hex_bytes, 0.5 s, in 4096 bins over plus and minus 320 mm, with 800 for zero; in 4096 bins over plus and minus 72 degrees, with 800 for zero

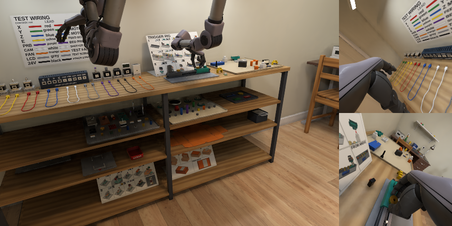R 178 322 1546, 0 100 0, 97 0 24, 22, tips 14 28 124, 22 65 125, 5 65 125, -12 42 56, -28 39 51. L -462 96 1127, -25 97 -4, 97 25 -7, 96, tips 15 12 123, 26 -105 124, 5 -106 125, -16 -106 122, -40 -102 103. Base. Camera 1236, -2 39 92, 100 5 0

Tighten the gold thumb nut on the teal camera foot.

7FB7FD7FA7FE806205B078007E48028018158018008228028007FD80A8007FE80A800800800800800800000800800800800800800800800800800800800800800800800800800
